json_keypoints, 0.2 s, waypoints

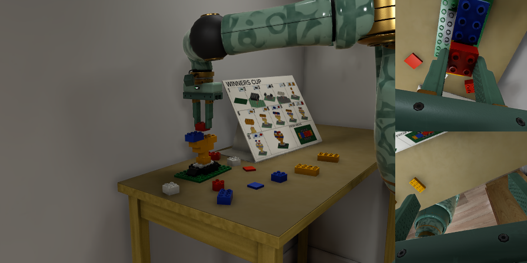R 543 -361 1188, 0 0 -100, 0 -100 0, 110. L 571 261 951, 0 0 -100, 96 27 0, 30. Base. Camera -269 876 1134, 80 -57 -19, -58 -81 -2
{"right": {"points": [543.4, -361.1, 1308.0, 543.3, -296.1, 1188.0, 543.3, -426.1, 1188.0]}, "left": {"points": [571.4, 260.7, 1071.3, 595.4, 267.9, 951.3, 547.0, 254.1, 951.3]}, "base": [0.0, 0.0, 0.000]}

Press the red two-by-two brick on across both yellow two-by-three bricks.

{"right": {"points": [543.3, -361.4, 1308.0, 543.3, -296.3, 1188.0, 543.2, -426.3, 1187.9]}, "left": {"points": [571.1, 260.1, 1065.4, 590.6, 266.1, 945.4, 551.7, 255.1, 945.4]}, "base": [0.1, 0.0, 0.000]}
